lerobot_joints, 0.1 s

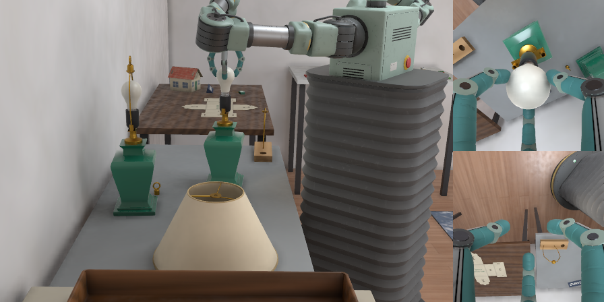R joints 128 84 -94 123 -135 158 61, 290 -429 1172, 0 0 -100, -9 100 0, 56, tips 0 -36 146, 31 18 146, -31 18 146. L joints 94 58 -74 121 -126 133 140, 399 281 1104, 0 0 -100, -57 82 0, 52, tips 0 34 146, 30 -17 146, -30 -17 146. Torso joints 413. Base. Camera -739 1732 1421, 59 -75 -30, -79 -62 1
{"right_j1.pos": 128.4, "right_j2.pos": 84.4, "right_j3.pos": -93.7, "right_j4.pos": 123.0, "right_j5.pos": -134.9, "right_j6.pos": 157.6, "right_j7.pos": 60.7, "right_grip.pos": 39, "right_thumb_x.pos": 0.0, "right_thumb_y.pos": -35.9, "right_thumb_z.pos": 146.3, "right_index_x.pos": 31.1, "right_index_y.pos": 17.9, "right_index_z.pos": 146.4, "right_middle_x.pos": -30.8, "right_middle_y.pos": 17.9, "right_middle_z.pos": 146.3, "left_j1.pos": 94.3, "left_j2.pos": 58.2, "left_j3.pos": -74.2, "left_j4.pos": 120.9, "left_j5.pos": -126.5, "left_j6.pos": 133.0, "left_j7.pos": 140.5, "left_grip.pos": 37, "left_thumb_x.pos": 0.0, "left_thumb_y.pos": 33.7, "left_thumb_z.pos": 146.5, "left_index_x.pos": 29.7, "left_index_y.pos": -17.3, "left_index_z.pos": 146.1, "left_middle_x.pos": -29.8, "left_middle_y.pos": -16.6, "left_middle_z.pos": 146.3, "t1.pos": 412.8, "forward.pos": 0.0, "left.pos": 0.0, "turn_left.pos": 0.0}

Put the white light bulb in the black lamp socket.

{"right_j1.pos": 128.4, "right_j2.pos": 84.4, "right_j3.pos": -93.7, "right_j4.pos": 123.0, "right_j5.pos": -134.9, "right_j6.pos": 157.5, "right_j7.pos": 60.8, "right_grip.pos": 39, "right_thumb_x.pos": 0.0, "right_thumb_y.pos": -36.0, "right_thumb_z.pos": 146.3, "right_index_x.pos": 31.2, "right_index_y.pos": 17.9, "right_index_z.pos": 146.4, "right_middle_x.pos": -30.9, "right_middle_y.pos": 18.1, "right_middle_z.pos": 146.2, "left_j1.pos": 94.5, "left_j2.pos": 58.1, "left_j3.pos": -74.5, "left_j4.pos": 121.0, "left_j5.pos": -126.3, "left_j6.pos": 132.8, "left_j7.pos": 138.8, "left_grip.pos": 26, "left_thumb_x.pos": 0.0, "left_thumb_y.pos": 14.0, "left_thumb_z.pos": 139.6, "left_index_x.pos": 6.6, "left_index_y.pos": -2.6, "left_index_z.pos": 136.1, "left_middle_x.pos": -5.7, "left_middle_y.pos": -1.9, "left_middle_z.pos": 135.4, "t1.pos": 412.8, "forward.pos": 0.0, "left.pos": 0.0, "turn_left.pos": 0.0}
